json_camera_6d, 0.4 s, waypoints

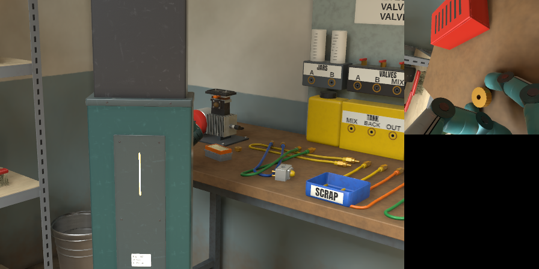R -157 29 1865, -43 40 81, 29 91 -29, 39, tips 0 30 106, 23 13 156, -23 13 155. Base. Camera 505, 1 -97 -24
{"arm": {"position": [-0.157, 0.029, 1.865], "rotation": [0.856, -0.116, 0.504, 0.294, 0.911, -0.290], "gripper": 0.039, "thumb": [0.000, 0.030, 0.106], "index": [0.023, 0.013, 0.156], "middle": [-0.023, 0.013, 0.155]}, "base": [0.000, 0.000, 0.000]}

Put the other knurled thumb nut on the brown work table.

{"arm": {"position": [-0.157, 0.029, 1.865], "rotation": [0.856, -0.115, 0.504, 0.295, 0.909, -0.293], "gripper": 0.037, "thumb": [0.000, 0.029, 0.106], "index": [0.022, 0.012, 0.156], "middle": [-0.023, 0.013, 0.156]}, "base": [0.000, 0.000, 0.000]}
